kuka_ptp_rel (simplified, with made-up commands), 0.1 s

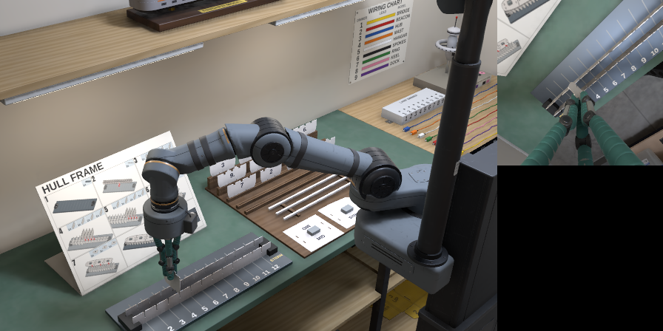R joints -63 1 59 49 -25 86 -143, 369 577 113, 0 0 -100, 0 -100 0, 6. Torso joints 808. Base. Camera -617 1187 1125, 64 -56 -53, -65 -76 1

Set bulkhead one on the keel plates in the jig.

PTP_REL {A1 0.01, A2 0.06, A3 -0.38, A4 0.67, A5 0.19, A6 -0.42, A7 0.08}
GRIP(0.0)
SET_base({forward 0.0, left 23.9, turn_left -0.03})
